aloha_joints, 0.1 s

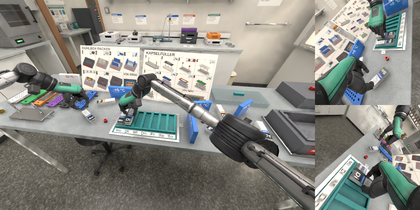R joints 70 -2 -63 62 70 -67 -36, 526 166 930, 9 -1 -100, 7 100 -1, 11, tips 17 28 124, 16 64 125, 6 45 62, -10 43 56, -22 42 51. L joints 82 72 -79 77 116 -64 -54, 532 407 971, -1 -1 -100, -64 77 0, 17, tips 15 -24 124, 15 -69 125, 7 -43 74, -10 -40 66, -22 -39 59. Torso joints 279. Base. Head 3 36. Camera 126 4 1342, 75 4 -66, 5 -100 0
[1.430, 1.264, -1.371, 1.335, 2.024, -1.120, -0.937, 0.18, 0.015, -0.024, 0.124, 0.015, -0.069, 0.125, 0.007, -0.043, 0.074, -0.010, -0.040, 0.066, -0.022, -0.039, 0.059, 1.217, -0.031, -1.092, 1.076, 1.223, -1.164, -0.623, 0.12, 0.017, 0.028, 0.124, 0.016, 0.064, 0.125, 0.006, 0.045, 0.062, -0.010, 0.043, 0.056, -0.022, 0.042, 0.051, 0.279, 0.000, 0.000, 0.000, 0.051, 0.627]

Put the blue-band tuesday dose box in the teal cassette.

[1.431, 1.264, -1.371, 1.336, 2.023, -1.120, -0.936, 0.18, 0.015, -0.024, 0.124, 0.015, -0.069, 0.125, 0.007, -0.044, 0.074, -0.010, -0.041, 0.066, -0.021, -0.039, 0.059, 1.202, -0.023, -1.098, 1.091, 1.213, -1.150, -0.623, 0.00, 0.018, 0.042, 0.121, 0.018, 0.050, 0.120, 0.006, 0.045, 0.062, -0.010, 0.043, 0.056, -0.021, 0.042, 0.051, 0.279, 0.000, 0.000, 0.000, 0.051, 0.627]
